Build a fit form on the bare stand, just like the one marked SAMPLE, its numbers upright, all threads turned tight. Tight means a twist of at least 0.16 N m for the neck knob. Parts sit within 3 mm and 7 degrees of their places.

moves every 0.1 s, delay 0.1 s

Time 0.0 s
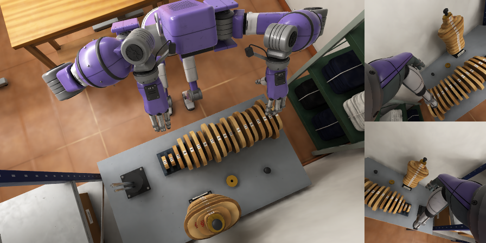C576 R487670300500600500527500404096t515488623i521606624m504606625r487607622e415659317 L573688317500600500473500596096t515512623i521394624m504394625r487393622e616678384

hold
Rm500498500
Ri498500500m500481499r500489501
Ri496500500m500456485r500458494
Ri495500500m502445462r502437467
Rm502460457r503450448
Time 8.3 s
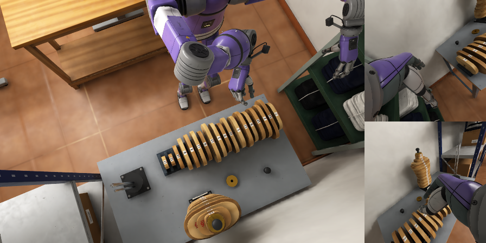C576 R568712324552571453434500425014t515526625i515567626m506543574r490540566e510646325 L654715364500600500470500596096t515512623i521394624m504394625r487393622e642661462

R524511509523521467500
R525511507527527465500
R524511503531533463500e486548490
R521512498535540461500e482555492
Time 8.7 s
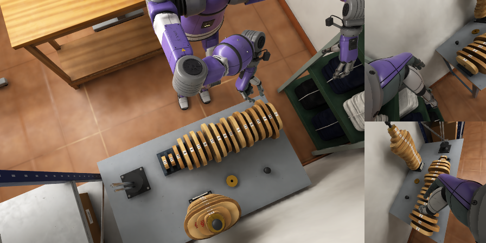C576 R578715327568559457427550454014t515526625i515567626m506543574r490540566e508659321 L654715364500600500470500596096t515512623i521394624m504394625r487393622e642661462

R517513492538545462500e480557496
R511516487540550465500e478557501
R505520482542554469500e476557506
R499525478543556473500e475556511
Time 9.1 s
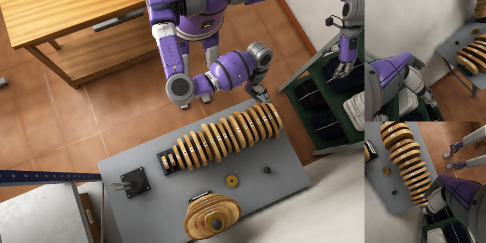C576 R585720324564551442461586532014t515526625i515567626m506543574r490540566e500682319 L654715364500600500470500596096t515512623i521394624m504394625r487393622e642661462

R492529475542555478500e474553514
R486532474540553482500e474548517
R482535476538551486500e474544520
R480535478535547489500e476537521
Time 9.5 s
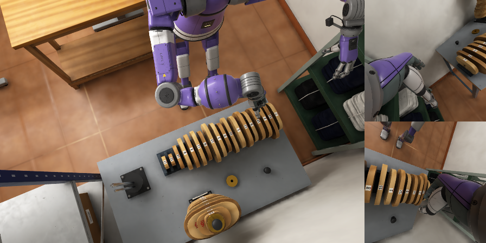C576 R581733314534573440534550580014t515526625i515567626m506543574r490540566e490704324 L654715364500600500470500596096t515512623i521394624m504394625r487393622e642661462

R479533481531542492500e478531520
R479529485526535494500e481524518
R482524489520527495500e485519515
R486518492514519497500
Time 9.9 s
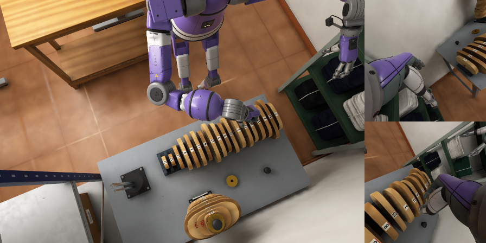C576 R572747307513593465582509556014t515526625i515567626m506543574r490540566e481717332 L654715364500600500470500596096t515512623i521394624m504394625r487393622e642661462

R492510495508511499500
R497504498
hold
hold
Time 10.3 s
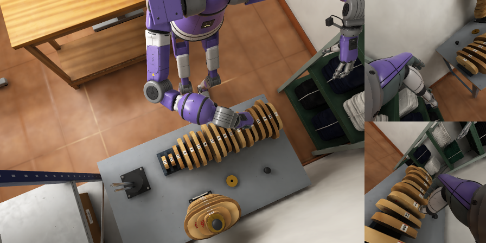C576 R568752305510597477592500540014t515526625i515567626m506543574r490540566e478720335 L654715364500600500470500596096t515512623i521394624m504394625r487393622e642661462

hold
R501508500
R501516501
R501520500
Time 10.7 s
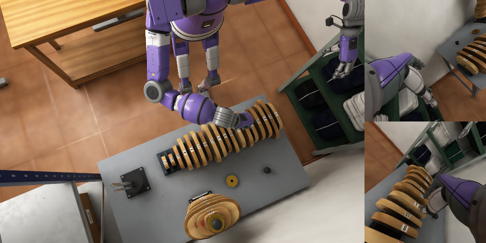C576 R568755305510597476591500540014t515526625i515567626m506543574r490540566e478721335 L654715364500600500470500596096t515512623i521394624m504394625r487393622e642661462

R501519499t499504500i500496500
R502520498t500506500i501494500
R502519498t500506500i501494500
R501517498t500506500i501494500
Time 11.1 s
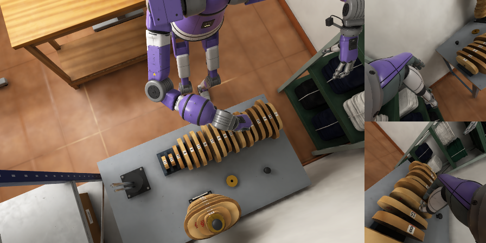C576 R569763305510597476591500540007t515531625i516562626m506543574r490540566e479723337 L654715364500600500470500596096t515512623i521394624m504394625r487393622e642661462

R500514498t500501499i500498499
R500510498t501507497i501491497m500500499r500500499
R501508498t502514495i502486495m500500497r500500497
Rt502518494i503483494
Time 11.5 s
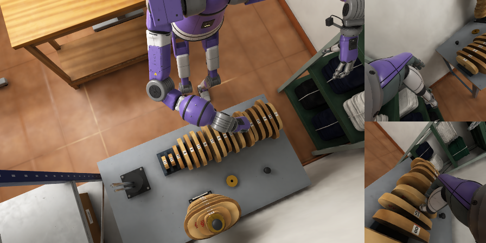C576 R569768304510597476591500540005t515532624i516560625m506544574r490540566e480724339 L654715364500600500470500596096t515512623i521394624m504394625r487393622e642661462

R501504500m500500497r500500497
Rm500500497r500500497
R500502500m500500497r500500497
R499495500m500500497r500500497
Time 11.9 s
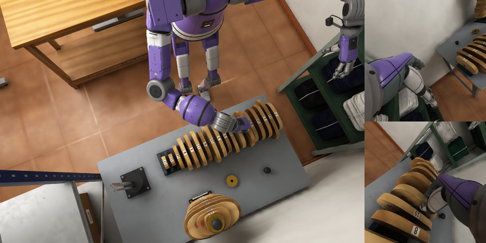C576 R570768304511597476591500540005t515533624i517560625m506544570r490540562e480724339 L654715364500600500470500596096t515512623i521394624m504394625r487393622e642661462

R499484500
R501466499m500500497r500501497
R501451499
R500444500m500500497r500501498
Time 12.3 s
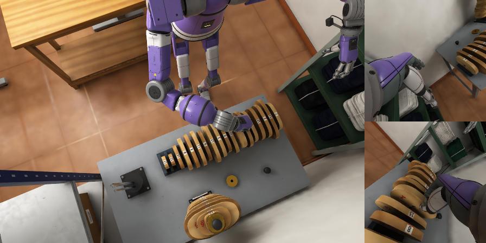C576 R570759304510597476591500540005t515532624i517560625m506544566r490541558e480723337 L654715364500600500470500596096t515512623i521394624m504394625r487393622e642661462

R499443500500499501500
R497450499498494505500m500501498r500501499
R495458498495489510500
R491469497494487513500
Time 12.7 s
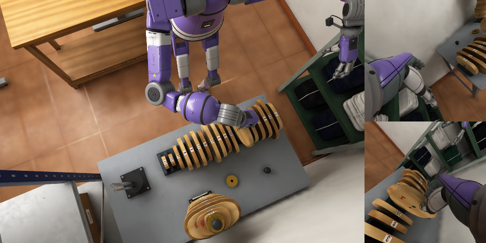C576 R569737304507596474589505545005t515533624i517560625m506544564r490542557e481714330 L654715364500600500470500596096t515512623i521394624m504394625r487393622e642661462

R487475496493486513500
R485481495492486512500
R484483495492486511500
R482484494492487511500
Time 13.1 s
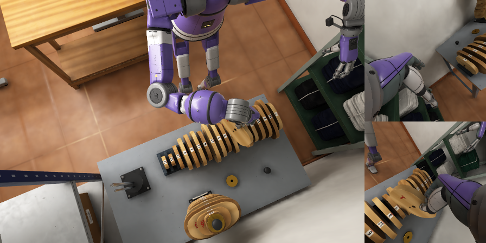C576 R563728301497593464576526560005t515533624i517560625m506545563r490542556e484704324 L654715364500600500470500596096t515512623i521394624m504394625r487393622e642661462

R480483493491487511500
R478483492490486510500
R477484493490486510500e487479493
R475485492489487509500e482476493
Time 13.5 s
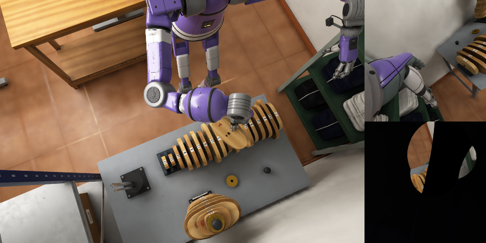C576 R554721298492587451558544568005t515533624i517560625m506545563r490542556e483696321 L654715364500600500470500596096t515512623i521394624m504394625r487393622e642661462

R475485492488487509500t503517495m500500499r500501499e480477495
R474487492489487508500e478477497
R473486491488486508500e475477498
R471486491488486507500
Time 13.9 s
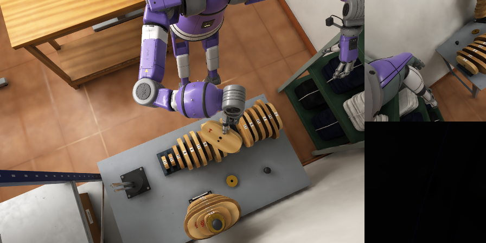C576 R544715294494576436539561569005t516533624i517560625m506545563r490543556e475687318 L655715364500600500470500596096t515512623i521394624m504394625r487393622e642661462

R471487491487486506500
R470486490487487506500
R469486490487487505500
R468485489486486504500
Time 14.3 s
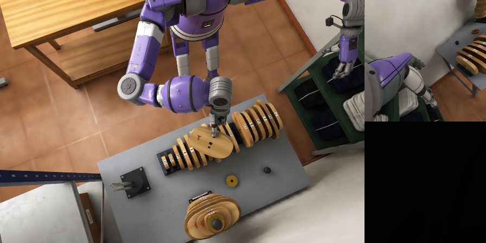C576 R532708289502563422520576562005t517533624i517560625m506545562r490543556e463681319 L654715364500600500470500596096t515512623i521394624m504394625r487393622e642661462

R467486489486486504500
R465485488486487503500
R463484487486487502500
R462483486486487502500
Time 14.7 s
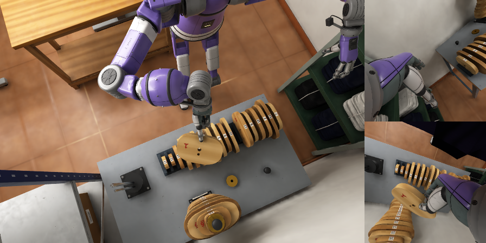C576 R519702283516546413506588548005t517533624i517560625m506545562r490543556e448679325 L654715364500600500470500596096t515512623i521394624m504394625r487393622e642661462

R460482485486487501500
R458481484486486500500
R454481483485486499500
R452480483486487499500
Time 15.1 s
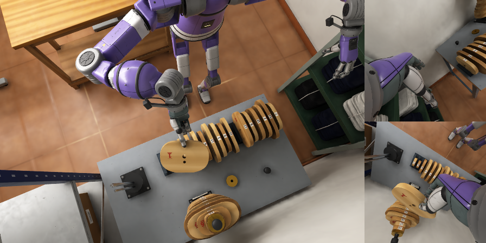C576 R503694276534529410498595530005t517533624i517560625m506545562r490543556e429676338 L654715364500600500470500596096t515512623i521394624m504394625r487393622e642661462

R451480482487488499500
R450482480488488498500
R449486479489489498500
R447489479490490497500
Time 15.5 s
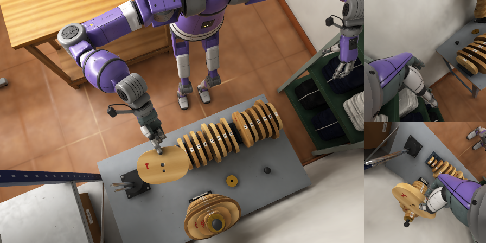C576 R483686268549512414497599512005t517533624i517560625m506545562r490543556e414671357 L654715364500600500470500596096t515512623i521394624m504394625r487393622e642661462

R447493478491492497500
R446497478491493498500
R446501478492494498500
R448506479495495499500
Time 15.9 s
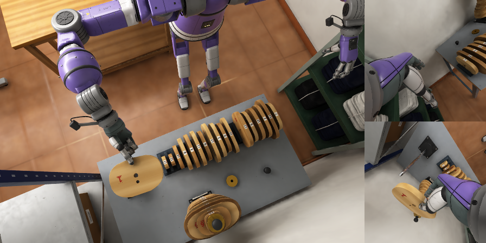C576 R461683259559500419500600500005t517533624i517560625m506545562r490543556e409667367 L654715364500600500470500596096t515512623i521394624m504394625r487393622e642661462

R451509479496496499500t500517494
R464509484
R474507489
R487503494
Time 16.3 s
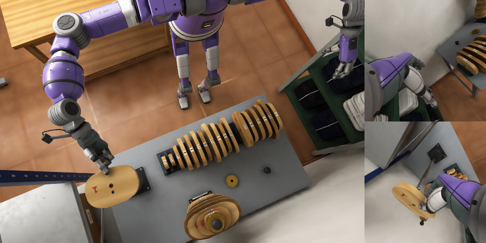C576 R443686251563495422502600496005t517533624i517560625m506545562r490543556e410668365 L654715364500600500470500596096t515512623i521394624m504394625r487393622e642661462

hold
hold
hold
R498503502500499500500
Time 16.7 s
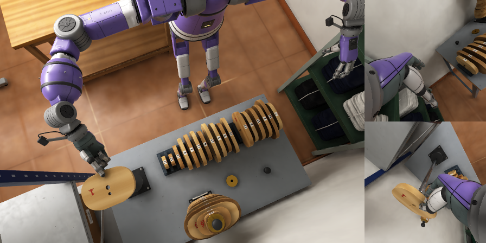C576 R441687250563495422502600496005t517533624i517560625m506545562r490543556e411669364 L654715364500600500470500596096t515512623i521394624m504394625r487393622e642661462

R497508504499498500500
R498513503
R500517501500499500500
R500518500
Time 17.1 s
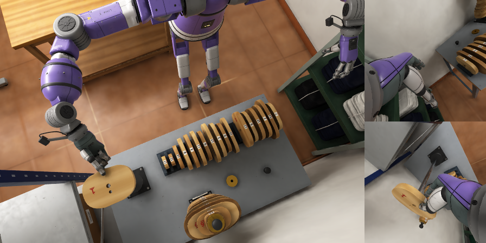C576 R441690251564495423502600495005t517533624i517560625m506545562r490543556e410669365 L654715364500600500470500596096t515512623i521394624m504394625r487393622e642661462

R500519500
R500518500
R501518501t500513496i501487496
R501514501t500504499i500496499
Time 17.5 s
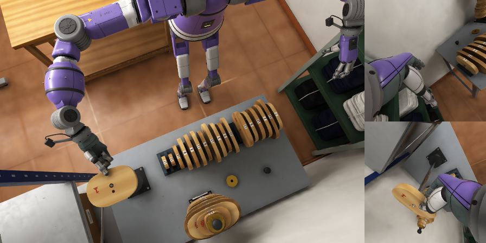C576 R440698251564495424502600495005t517533624i517560625m506545562r490543556e410670364 L654715364500600500470500596096t515512623i521394624m504394625r487393622e642661462

R500511500t500499500i500501500
R500505500t500499500
R500503500t500498500i500501500
Rt500498500i500501500
